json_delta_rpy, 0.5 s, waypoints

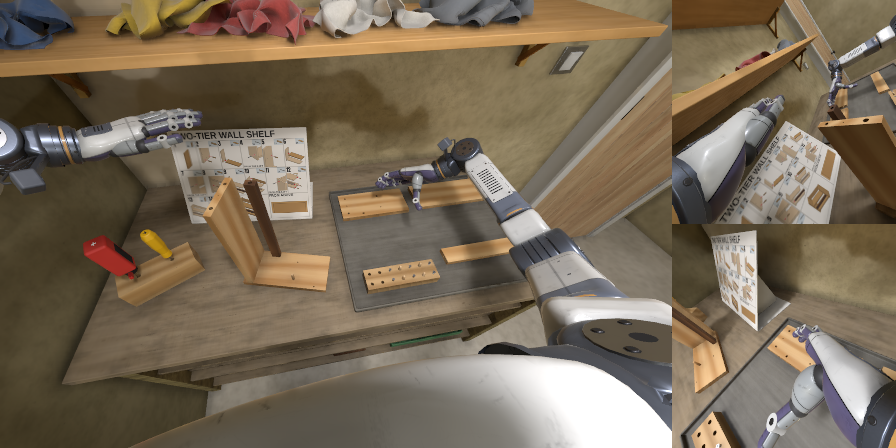R 575 -314 136, -40 65 -65, 91 36 -20, 96, tips 15 -36 106, 21 130 107, 4 130 108, -13 131 104, -30 124 85. L 594 205 352, 21 -48 -85, -35 78 -52, 30, tips 55 -104 75, 27 -144 97, 4 -153 102, -18 -145 97, -40 -123 85. Base. Head -14 52. Camera 123 -18 665, 60 -15 -79, -24 -97 0

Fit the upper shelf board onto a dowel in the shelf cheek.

{"right": {"position": {"x": 50.9, "y": -179.0, "z": -40.3}, "rotation": {"roll": -29.3, "pitch": -12.7, "yaw": -8.8}, "thumb": {"thumb_x": -0.1, "thumb_y": -0.2, "thumb_z": 0.4}, "index": {"index_x": -0.4, "index_y": 0.7, "index_z": -0.3}, "middle": {"middle_x": 0.0, "middle_y": 0.0, "middle_z": -0.1}, "ring": {"ring_x": 0.1, "ring_y": 0.1, "ring_z": -0.3}, "little": {"little_x": -0.1, "little_y": 0.9, "little_z": -1.5}}, "left": {"position": {"x": 0.1, "y": -0.3, "z": -0.1}, "index": {"index_x": 0.2, "index_y": 0.6, "index_z": 0.6}, "middle": {"middle_x": 0.0, "middle_y": 0.4, "middle_z": 0.8}, "ring": {"ring_x": 0.5, "ring_y": 0.7, "ring_z": 0.8}}, "base": {"forward": 0.0, "left": 0.1, "turn_left": 0.0}, "head": {"pan": 0.1, "tilt": 0.0}}
